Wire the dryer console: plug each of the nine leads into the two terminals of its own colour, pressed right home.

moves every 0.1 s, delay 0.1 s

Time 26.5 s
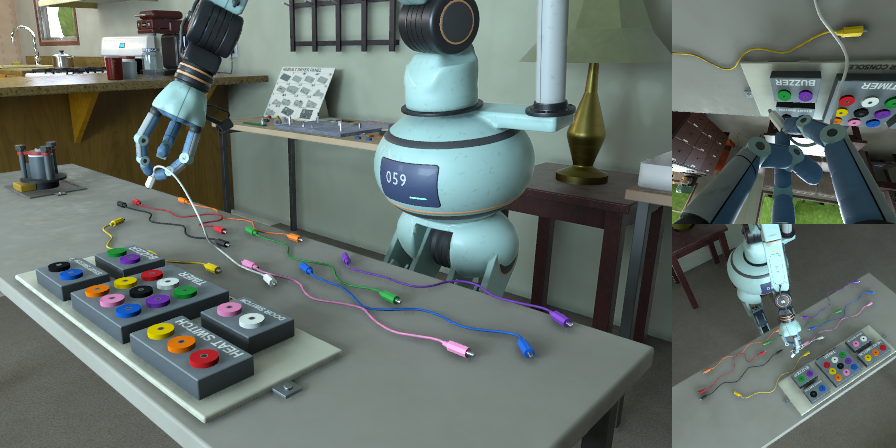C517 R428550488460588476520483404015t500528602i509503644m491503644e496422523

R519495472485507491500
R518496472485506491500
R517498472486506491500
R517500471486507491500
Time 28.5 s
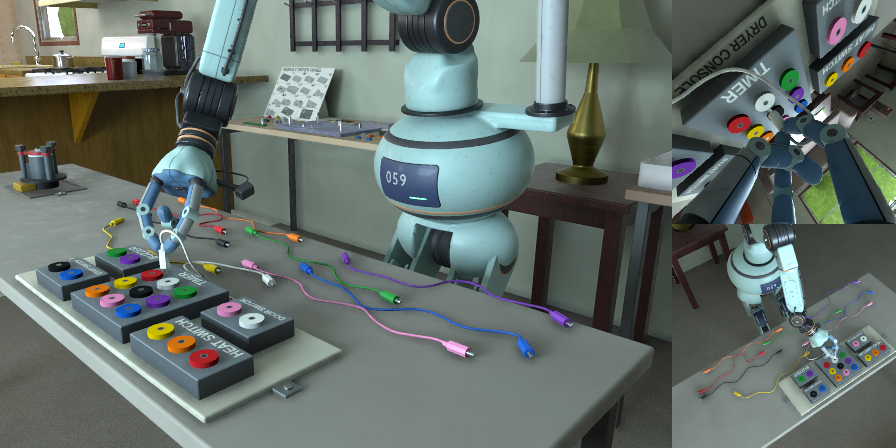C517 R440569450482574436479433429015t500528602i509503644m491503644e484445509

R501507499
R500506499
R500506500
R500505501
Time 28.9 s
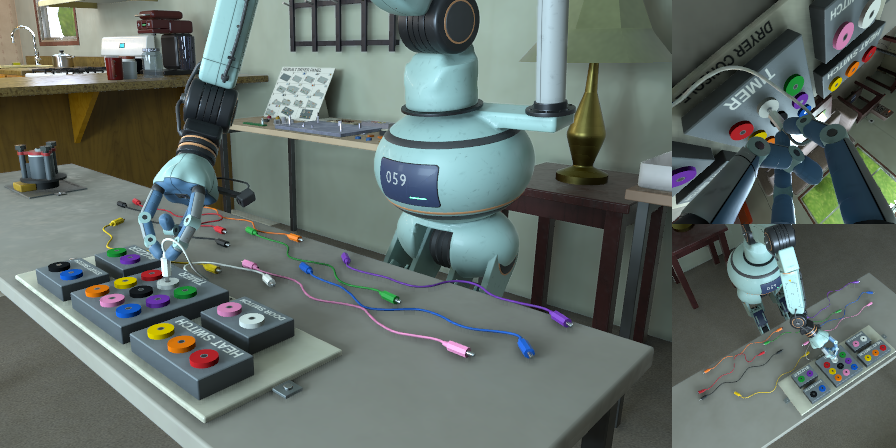C517 R440572449483575436479434428015t500529602i509503644m491503644e483447508

R500505501
R500506501
hold
hold
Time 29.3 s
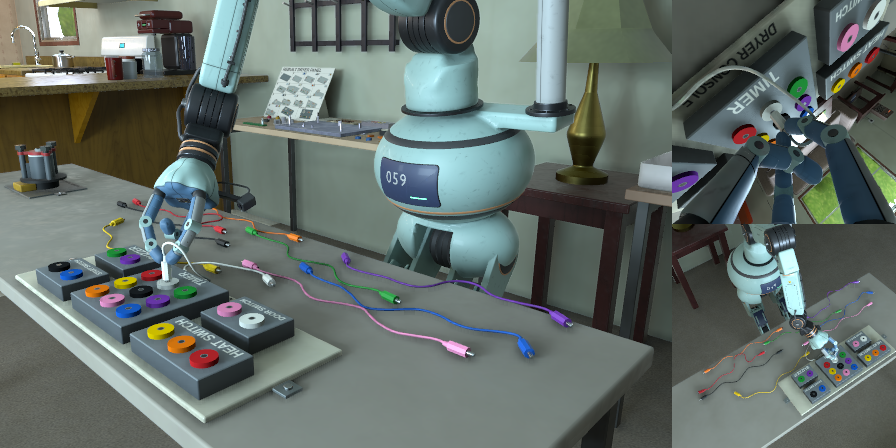C517 R440574450482575436479434428016t500528603i509505645m492504644e482448508

hold
hold
R501504500
R502506500
R502507500
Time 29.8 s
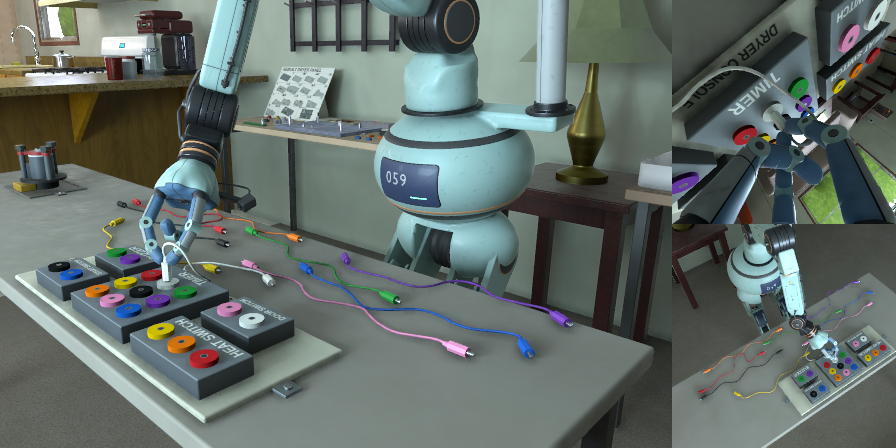C517 R440574450482575436479434428016t500529602i509505645m492505644e482448508

R501507500
R501507501
R501508501
Ri487495493m513495493
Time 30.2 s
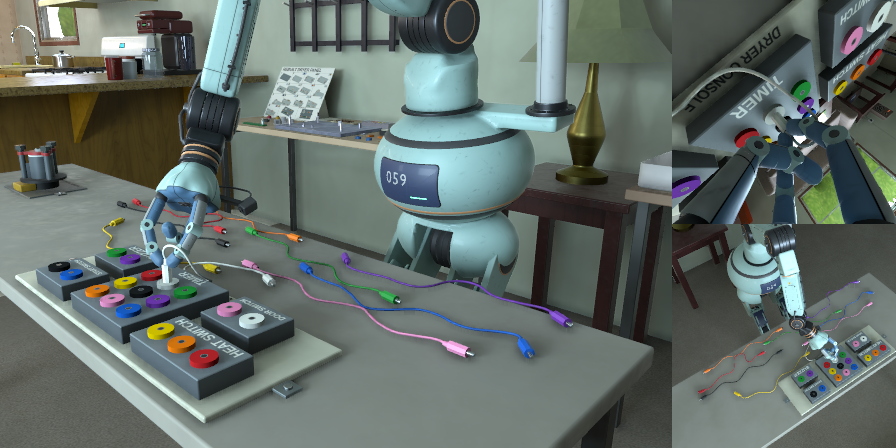C517 R440575450482574436480433428018t500528602i508507645m491508645e482449508

Ri488493493
Rt500500499m513493493
hold
R501506499
R501501498
R501497497
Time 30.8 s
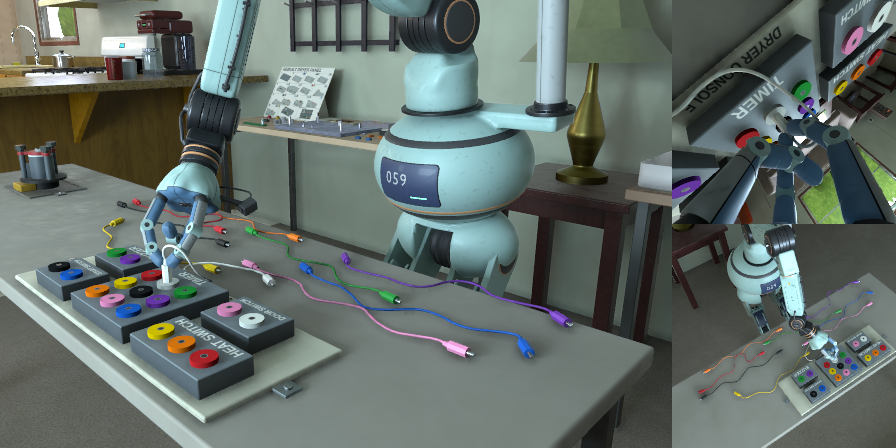C517 R440575450482575436479433428017t500528601i508506645m491506645e482449508

R501497498t500500501
Ri489497494m513497494
Rm513499494
Ri489499494
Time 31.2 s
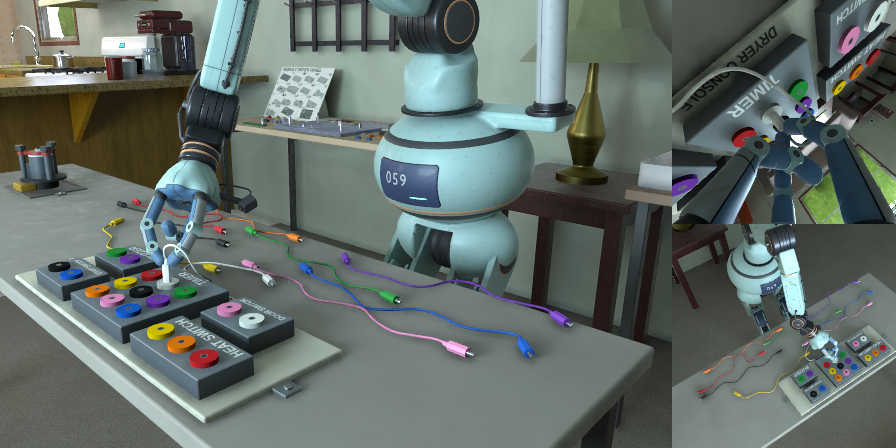C517 R441574449482575436479434428016t500528603i508503644m491504645e483448508

Ri505503499m496503499
Rt500500499i509505499m491505499
Ri509505499m491505499
Ri509505500m491505500
Ri501502503m499501502
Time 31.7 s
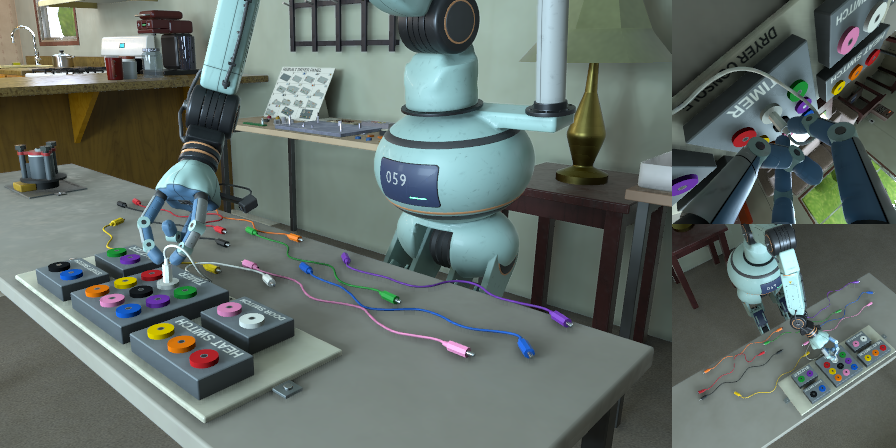C517 R441574449483575436479434428027t500528602i515507643m483508643e483448508

Ri498500503m503500502
Rt500500501i496499503m505499502
Rm504499501
Ri498499501
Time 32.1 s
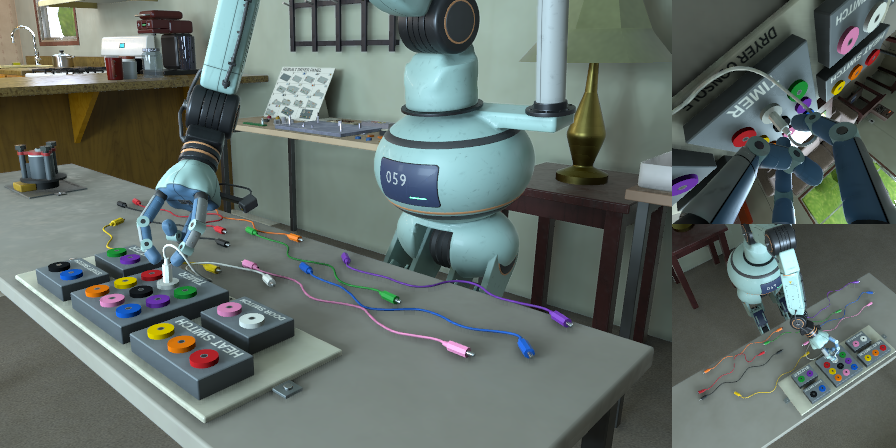C517 R441574449483575436479434428027t500529602i515508646m485509646e483448508

hold
Ri499500500
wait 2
R502490509
R505479518500501500500
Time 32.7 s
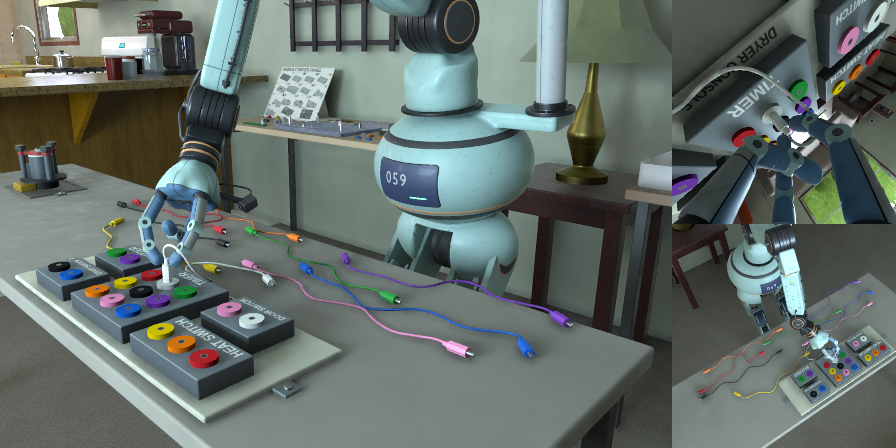C517 R441572451482575436479434428024t500529603i514508647m486508646e483446509

R508476524501504499500
R510478526503508499500
R508485520505512498500
R506492512506514497500
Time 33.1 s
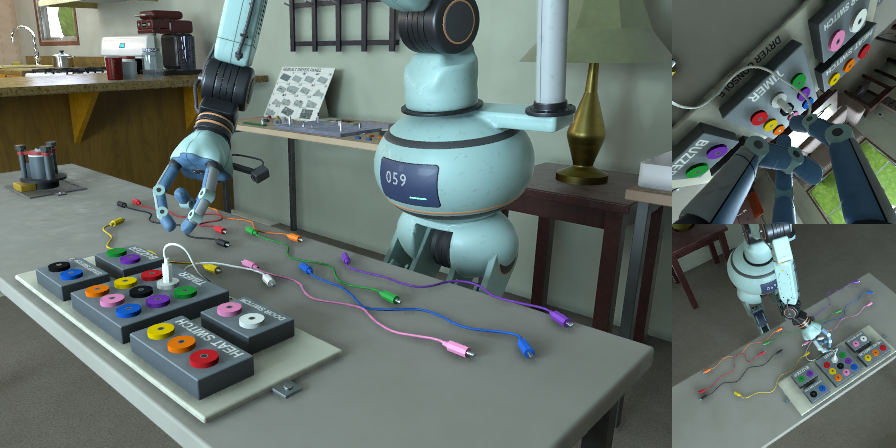C517 R444563461477578441470437428024t500529602i514508647m486508646e489435514

R505496508507515496500
R505497507507516496500
R505497507506516496500
R505498507506516495500
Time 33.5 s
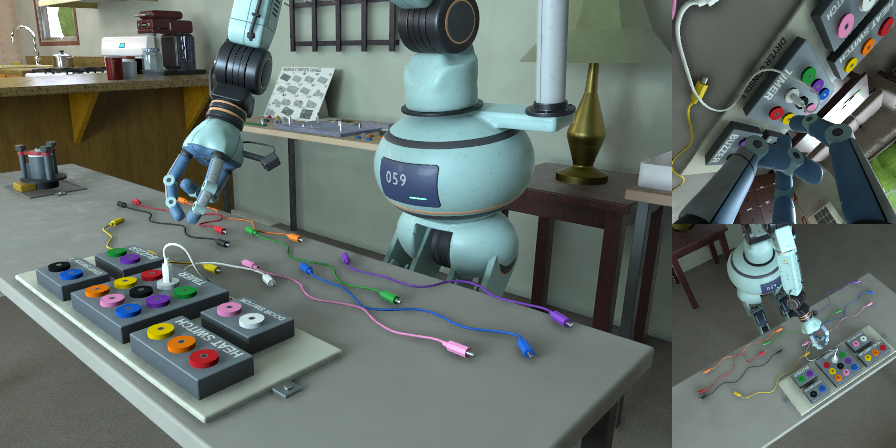C517 R446562465469584455450446432024t500528603i514508647m486508646e495430512

R504499507506516494500
R504499506505515494500
R504500507505515494500
R505500507505515493500
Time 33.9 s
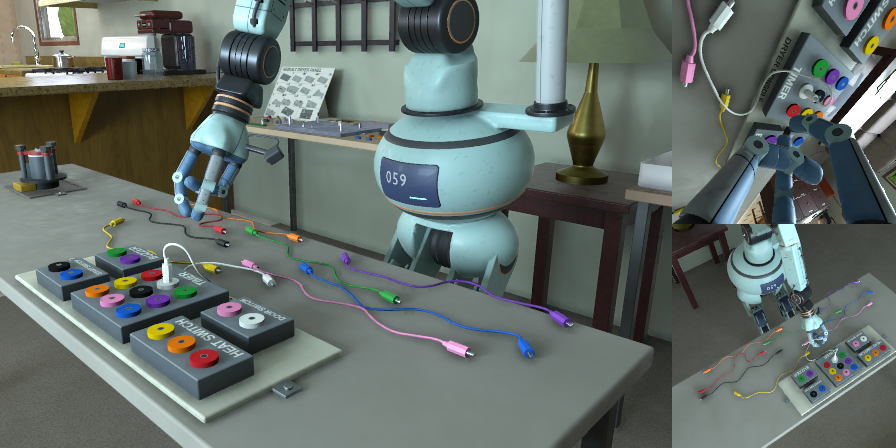C517 R448562468468590469431456443024t500529602i514508647m486508646e498427511

R505501507505515492500
R504501507505515492500
R504502507504515491500
R505503506504515491500
